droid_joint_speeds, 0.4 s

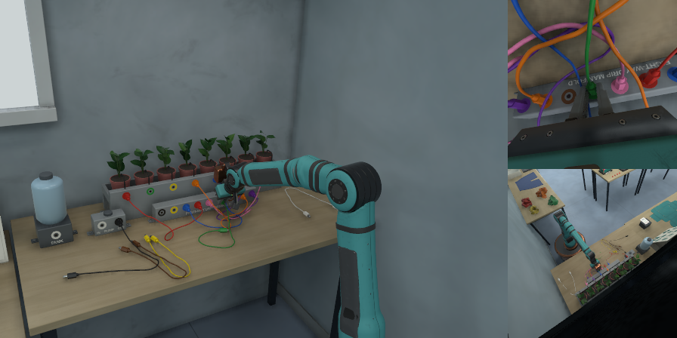R joints 4 9 105 -8 28 12, 857 -76 51, 63 -11 -77, 18 98 0, 16. Camera -440 917 910, 68 -61 -40, -65 -76 5

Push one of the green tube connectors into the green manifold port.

[0.00, 0.00, 0.00, 0.00, 0.00, 0.00, 0.73]
